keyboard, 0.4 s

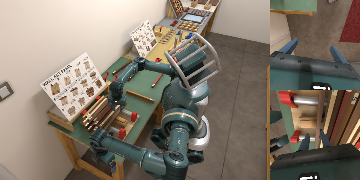R -110 924 799, -1 100 0, -98 -1 20, 36. L -139 830 389, 0 100 1, 78 0 -63, 110. Base. Camera 1059, 0 68 73, 100 -1 0

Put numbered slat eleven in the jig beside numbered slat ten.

R> d72 f3 w86 q27 x1
